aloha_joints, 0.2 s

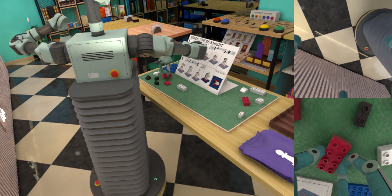R joints 49 61 -56 115 -147 117 172, 414 -336 40, -1 1 -100, 96 28 0, 17, tips 0 -40 146, 5 2 146, -5 2 146. L joints 91 64 -66 132 -125 138 -72, 343 294 252, 0 0 -100, 0 -100 0, 142, tips 0 82 147, 71 -41 147, -71 -41 147. Torso joints 317. Base. Camera -985 -262 702, 85 5 -52, 0 -100 -10
[1.585, 1.114, -1.154, 2.298, -2.185, 2.405, -1.252, 1.00, 0.000, 0.082, 0.147, 0.071, -0.041, 0.147, -0.071, -0.041, 0.147, 0.862, 1.060, -0.983, 2.003, -2.562, 2.034, 3.003, 0.12, 0.000, -0.040, 0.146, 0.005, 0.002, 0.146, -0.005, 0.002, 0.146, 0.317, 0.000, 0.000, 0.000]

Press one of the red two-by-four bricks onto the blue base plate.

[1.585, 1.114, -1.154, 2.298, -2.186, 2.405, -1.252, 1.00, 0.000, 0.082, 0.147, 0.071, -0.041, 0.147, -0.071, -0.041, 0.147, 0.988, 1.035, -1.015, 1.934, -2.542, 2.112, 2.886, 0.23, 0.000, -0.013, 0.137, -0.026, -0.015, 0.117, 0.026, -0.015, 0.117, 0.317, 0.000, 0.000, 0.000]
